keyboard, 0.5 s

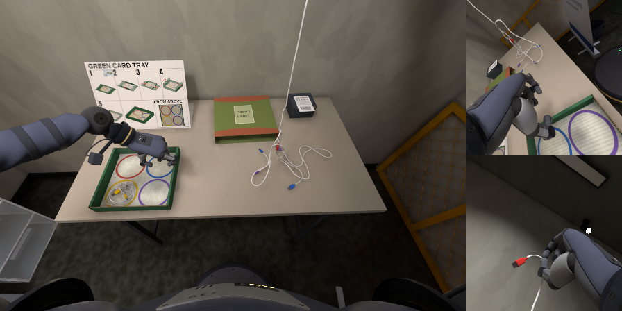R 107 -440 425, -21 4 98, -1 -100 4, 0, tips 17 40 107, 19 53 108, 7 45 65, -10 42 57, -21 41 52. L -241 540 344, 0 100 0, -100 0 -3, 30, tips 16 -16 107, 16 -78 108, 6 -43 74, -10 -40 66, -21 -39 59. Base. Head 0 54. Camera 1498, 0 81 58, 100 0 0

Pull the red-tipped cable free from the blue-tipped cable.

R> r47 L> r46 x1
